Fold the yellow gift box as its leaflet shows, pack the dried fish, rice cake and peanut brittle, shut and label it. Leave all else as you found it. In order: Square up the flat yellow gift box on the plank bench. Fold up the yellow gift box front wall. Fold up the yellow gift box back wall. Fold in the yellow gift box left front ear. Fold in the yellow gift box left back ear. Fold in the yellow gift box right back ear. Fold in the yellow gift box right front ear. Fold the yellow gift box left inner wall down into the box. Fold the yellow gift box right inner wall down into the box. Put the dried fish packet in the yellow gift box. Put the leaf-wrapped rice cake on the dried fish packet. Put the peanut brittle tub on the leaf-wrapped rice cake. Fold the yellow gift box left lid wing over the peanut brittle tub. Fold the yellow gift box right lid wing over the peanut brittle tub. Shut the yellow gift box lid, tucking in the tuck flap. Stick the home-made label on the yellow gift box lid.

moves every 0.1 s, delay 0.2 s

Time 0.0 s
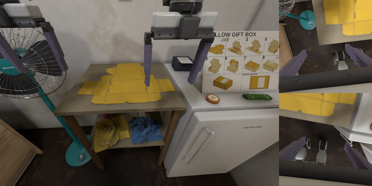C538 R524544319500600500600500509128e589490282 L418540332500600500600500509128e398494263 E495538

hold
E492491
E473470
E454449
E448442
E461456
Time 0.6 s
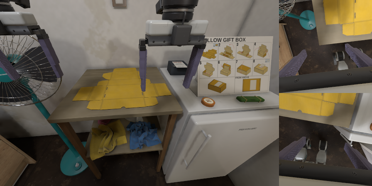C534 R519546319500600500599500515128e585492286 L412542327500600500599500515128e396496256 E492534

hold
hold
hold
hold
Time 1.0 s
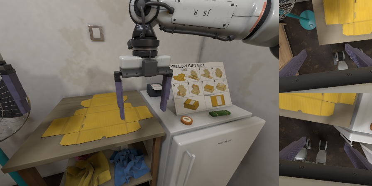C524 R504550320500600500595500531128e575496298 L397546310500600500595500530128e393500238 E482524

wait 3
R500496500e500496500 L500496500e500496500
R500490500e500490500 L500490500e500490500
R500483500e500483500 L500483500e500483500
R500477500e499479500 L500477500e501479500
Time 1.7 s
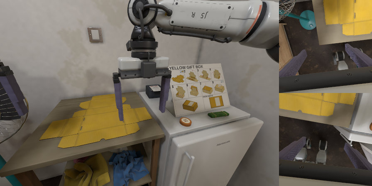C524 R504550320500600500595500531128e575496298 L397546310500600500595500531128e393501238 E482523

R500474500e499477499 L500473500e502477501
R500475500e499478499 L500475500e502478501
R500478500e500480500 L500479500e500480500
R500481500e500480500 L500481500e499480500
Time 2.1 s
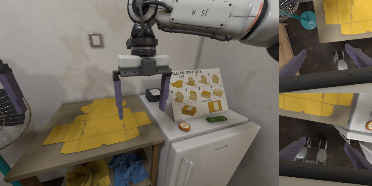C524 R504548320500600500595500531128e574497298 L397544310500600500595500531128e394501238 E482523

R500481500e500479500 L500481500e500480500
R500480500e500480500 L500481500e500480500
R500480500e500480500 L500480500e500480500
R500481500e500480500 L500481500e500480500
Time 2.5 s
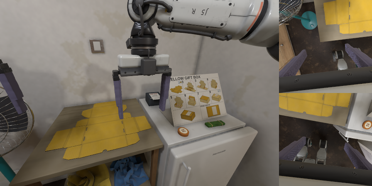C524 R504548320500600500595500531128e574496298 L397544310500600500595500531128e394501238 E482523

R500484500e501481501 L500484500e498481499
R500491500e502486502 L500491500e497486499
hold
hold
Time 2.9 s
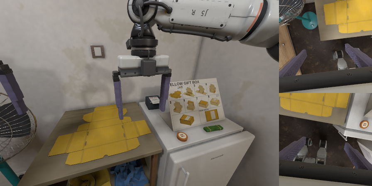C524 R503549320500600500595500531128e574497298 L397545310500600500595500531128e393501238 E482523

hold
hold
hold
B504500505
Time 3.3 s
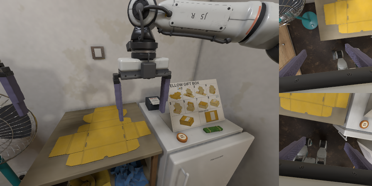C524 R504550320500600500595500531128e575496299 L397546310500600500595500531128e393500238 E482523

B517500519
B532501537
R497501503 L497502502 B542502548
B542502548
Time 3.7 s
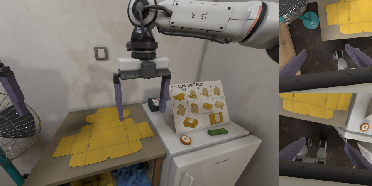C523 R503550320500600501595500531128e576496297 L397546310500600500595500531128e393500239 E482523

B532501538
B516500519
R502499497
R503499498 L503498499
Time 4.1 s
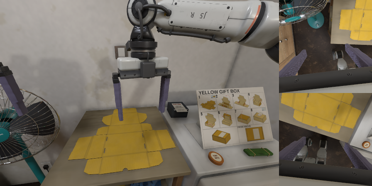C524 R503550320500600500595500531128e576496297 L397546309500600500595500531128e394500237 E482523

hold
hold
hold
hold
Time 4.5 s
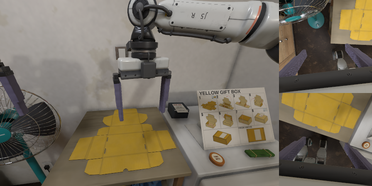C524 R504550320500600500595500531128e574496299 L397546310500600500595500531128e393500238 E482523

E501501
E510515
E529541
E550570
E561585
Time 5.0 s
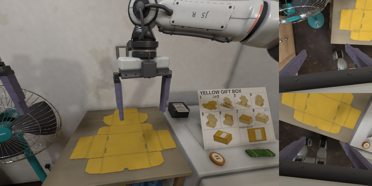C524 R504550320500600500595500530128e575496298 L398546311500600500595500530128e393500239 E483524

E556579
E537553
hold
hold
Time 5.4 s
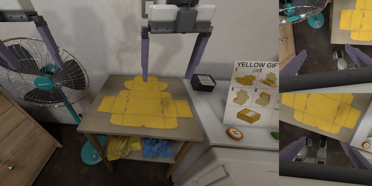C542 R525543319500600500600500508128e589489282 L419539334500600500600500508128e398493265 E496542

hold
hold
hold
hold
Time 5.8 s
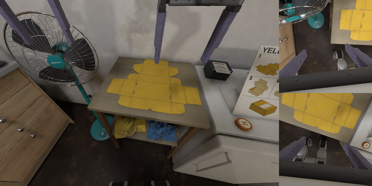C548 R531541319500600500600500502128e592487277 L426537340500600500600500502128e401491272 E499548

R505517508500502501493 L520516503500502499494
R511533516500504502486 L540532507500503499487
R515540520500505502500 L549539510500504499500
R514539519500505502479e511516506 L549537509500504498481e517508517
R512538518501504502500e509515506 L547536507500504498500e519508518
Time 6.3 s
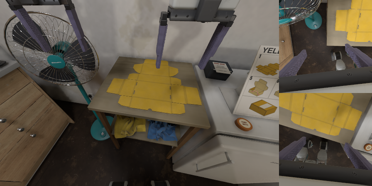C548 R534550323498600500600502498126e595490279 L437546342501600500600499499127e403492275 E499548

R513538519501504502493 L547537507500504498494e521510519
R514539519500505502500 L548538508500504497500e523513520
R514539519500505502493 L548537508500504497494e525515520
R512538519501504502500 L547536508500504498500e528516519
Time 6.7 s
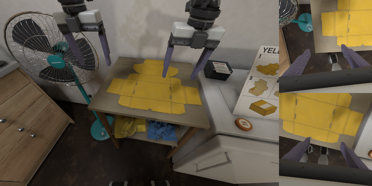C548 R540567331495600500600505491100e600498282 L458562345503600499600497493103e411496283 E499548

R512537519501504501497 L547537508500504498494e531518519
R511536518501504501500 L546538509501504498500e531521517
R508534517 L543539510501504498500e533523516
R505532516500501501500 L531540513
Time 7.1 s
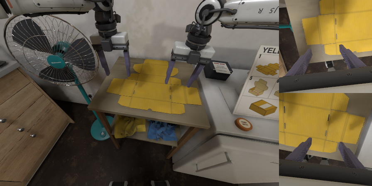C548 R545584339493600501599507485090e602506285 L479578349506600498599494487091e424504292 E499548

R503530515 L519540516500501499500
R502530514 L509541518
R502528513 L504538517
R501522508 L501528511
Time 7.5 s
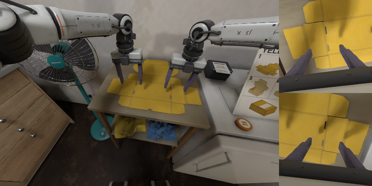C548 R547598346492600500598508483090e601514289 L491596355507600498598492483091e437515298 E499548

R501515502 L500517504
R500511500 L499511501
R501510500 L499510500501500500500
R500507500 L499508500
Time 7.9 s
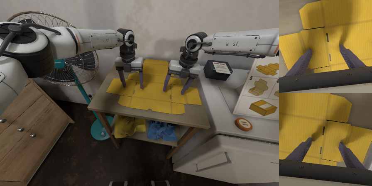C548 R548607349492600501598508483090e599519292 L491607359508600498598492483091e442525301 E499548

hold
hold
R495505497500499501500 L494505495499499499500
R489504494500498501500 L489504490499498499500
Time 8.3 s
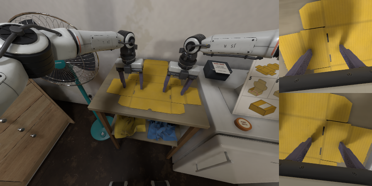C548 R548608349493600501598507483090e598520293 L491608359507600500598493483091e442525301 E499548

R480503490499496502500 L480504482499496499500
R474504487499495502500e492497503 L474504477499495498500e462483494
R469504485500494502500 L469504473498494499500
R467504483500494502500 L467504470498493499500
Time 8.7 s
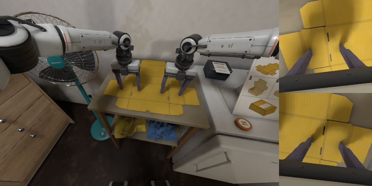C548 R542608347494600501599507488090e597519293 L486607354507600501599493487091e435522300 E499548

R467504484499494502500 L468504470498493499500
R469504485499494502500 L470504471498493499500
R474504487499495502500 L475505476498494499500
R479504489499496502500 L480505481498496499500
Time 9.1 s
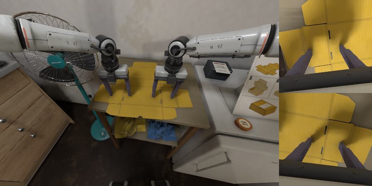C548 R530608341494600501600506497090e591517296 L473607343507600501600493496091e419514295 E499548

R487503494 L488505488
L494505494499498500500
hold
R498503499
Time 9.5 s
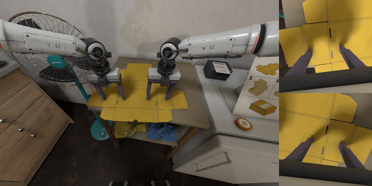C548 R524608337494600500600506501090e587517297 L467607337507600501600493500091e410512291 E499548

R498502499500500502500 L498502497
R500494499 L497494498
R505486499 L493486499499500499500
R522486500500501501500 L480487504e486495491
R540494500500502501500 L466494507500502499500
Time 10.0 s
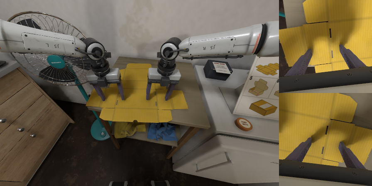C548 R524607337493600500600507501090e588517296 L466606336507600500600493501091e409511290 E499548

R549500501e534499482 L459499508e473512489
R549501501500502500500 L458502508499502500500e475515489
R544506501 L462507508
R538512501499502500500 L469511507500502501500
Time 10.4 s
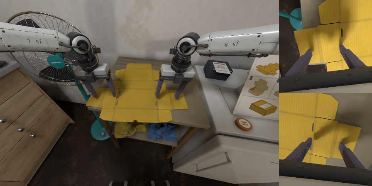C548 R538603337492600500600508500090e599515290 L453603339508600500600492499091e400512285 E499548

R522513501 L483512504
R505509500 L496510501
R493505500500500499500 L506505500
R488502500 L511502499
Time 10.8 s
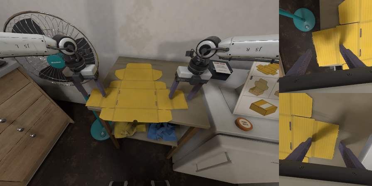C548 R554607338491600500600509497090e609518285 L441606341508600499600492497091e394516283 E499548

R487502500 L512501500
R488501500 L510500500
R491501500 L506500500
L505499500500500499497
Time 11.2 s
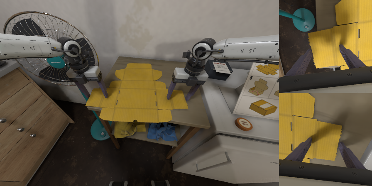C548 R551608338493600500600507497090e606518287 L444608341507600500600492497091e397517284 E499548

R492497500 L506496500
R491493501 L506492500
R490486501 L509486499
R488481501e498489498 L512482499
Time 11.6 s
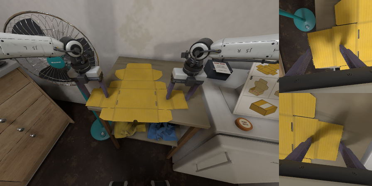C548 R550608338495600500600505497091e605518287 L444608341506600500600494497092e397516285 E499548

R485479500e496488499 L515480499
R483480500 L517481499
R482483500 L518483499
R480485500 L519485499
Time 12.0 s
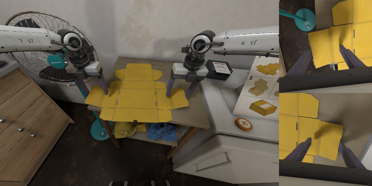C548 R549601338495600500600505497092e604514287 L446601341505600500600495497091e398513284 E499548

R479487501 L520487499
R480489501 L518489499
R487493500 L511493500
R495499500 L504498500
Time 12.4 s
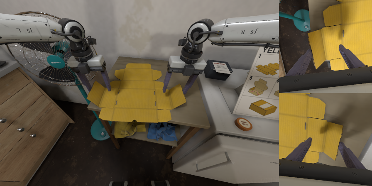C548 R543594338494600500600506497091e601511288 L452594341506600500600494497089e401510285 E499548

R505505500 L494505501e496500497
R514510500 L486510501
R517513499 L482512500
R517512499 L483512500
